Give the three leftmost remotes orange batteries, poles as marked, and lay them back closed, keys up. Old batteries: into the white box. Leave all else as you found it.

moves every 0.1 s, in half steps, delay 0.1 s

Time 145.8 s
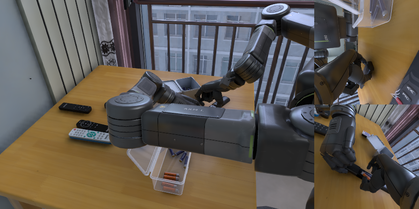C535 R540635433488599494428496569019t518522607i517569607m506544568r490542560l479540554e609572481 L528640422547576545431500572017t512475624i514431625m507455562r490457555l478458551e484578349

R503492503498464493500t497489510i499511510m500500504r500498503l500500503e539476509
R501496502500462494500t498493507i499508508m500499503r500500502l500500502e533476507
R501494502500462494500t499497502r500500502l500500502
R503496503500462492500m500500501
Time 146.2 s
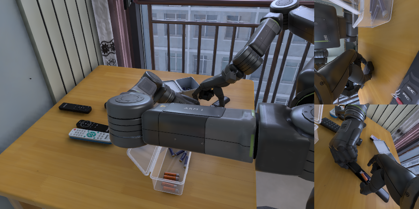C535 R541634433495599491412500548040t514509617i515585618m506543574r490540565l479539558e616567483 L528640422547576545431500572017t512475624i514431625m507455562r490457555l478458551e484578349

R501494502500462492500t501500500
R502496501500462492500
R502496501500462492500
R502496501502462492500e510476501
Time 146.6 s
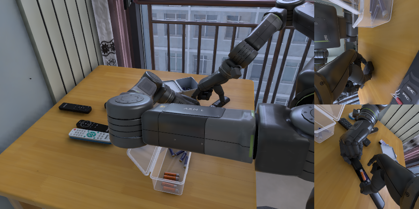C535 R541633434503599490403505523041t515508617i515586618m506544574r490540566l479539559e621563484 L528640422547576545431500572017t512475624i514431625m507455562r490457555l478458551e484578349

R502494501502462494500
R502494501504460495500
R501496502504462495500
R502494501504462493500
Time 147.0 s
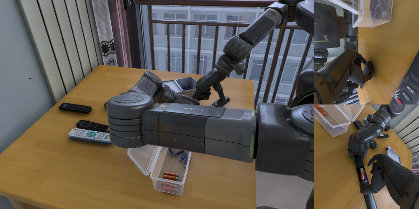C535 R542632434510599494401510496041t515508617i515586618m506544574r490540566l479539559e622559484 L528640422547576545431500572017t512475624i514431625m507455562r490457555l478458551e484578349

R502494501504462493500e489482495
R504496499505460495500
R504496499505460495500
R504496499505460495500
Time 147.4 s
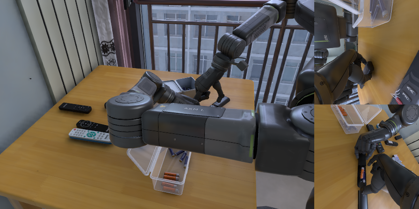C535 R543632435515599502407515467041t515508617i515586618m506544574r490540566l479539559e620556483 L528640422547576545431500572017t512475624i514431625m507455562r490457555l478458551e484578349

R502494499505460495500
R502496499505460495500
R504496501507462496500e483496495
R504496499507462496500
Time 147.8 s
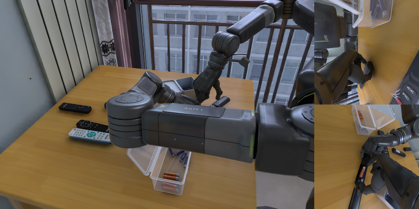C535 R543631435517598511420520444041t515508617i515586618m506544574r490540566l479539559e617556482 L528640422547576545431500572017t512475624i514431625m507455562r490457555l478458551e484578349

R502494499505470497500
R502498499502484499500
hold
hold
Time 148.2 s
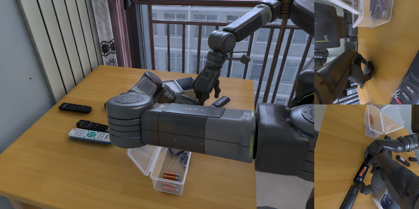C535 R543630435516597515429522434041t515508617i515586618m506544574r490540566l479539559e616556482 L528640422547576545431500572017t512475624i514431625m507455562r490457555l478458551e484578349

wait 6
R502508501
R504518501
R507516504500502500500
R511506507
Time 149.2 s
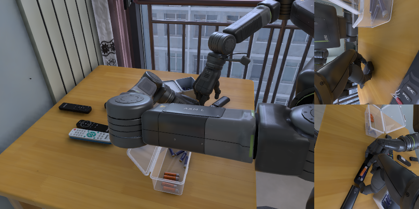C535 R544633435517597515429523434041t515508617i515586618m506544574r490540566l479539559e616557482 L528640422547576545431500572017t512475624i514431625m507455562r490457555l478458551e484578349

R510500509
R510502509
R509504507
R509506507
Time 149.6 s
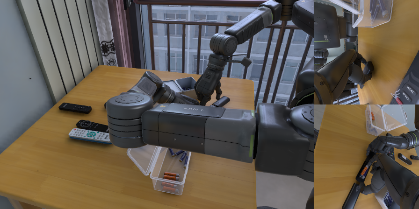C535 R545634437517597515428522434041t515508617i515586618m506544574r490540566l479539559e618558483 L528640422547576545431500572017t512475624i514431625m507455562r490457555l478458551e484578349

R507510504
R507514504i501497501
R505514504
R504512501
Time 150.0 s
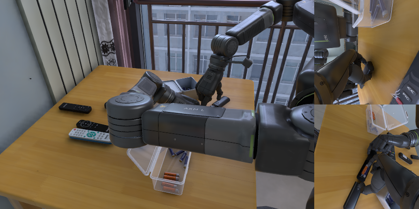C535 R546635438516598515428522434042t515508617i515587618m506544574r490540566l479539559e619559483 L528640422547576545431500572017t512475624i514431625m507455562r490457555l478458551e484578349

R499508498
R496506493i500496501
R494500492
R494494492
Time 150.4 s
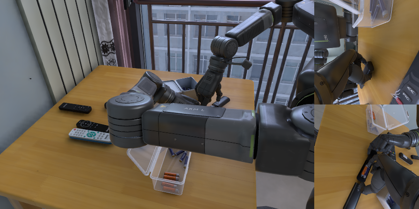C535 R546636437516598515428521434040t515508617i516584618m506544574r490540566l479539559e618560483 L528640422547576545431500572017t512475624i514431625m507455562r490457555l478458551e484578349

R495488495e487484494
R497480495i499503500e495484496
R497474497497500503500e506490500
R498474499493500509500i500502499
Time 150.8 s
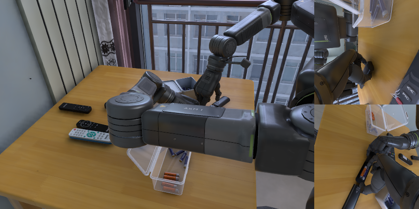C535 R544633436516597515428522434040t515508617i515584619m506544574r490540566l479539559e617557483 L528640422547576545431500572017t512475624i514431625m507455562r490457555l478458551e484578349

R494486500485500517500
R494500500479500523500
R492508500474500526500
R491508502474500528500
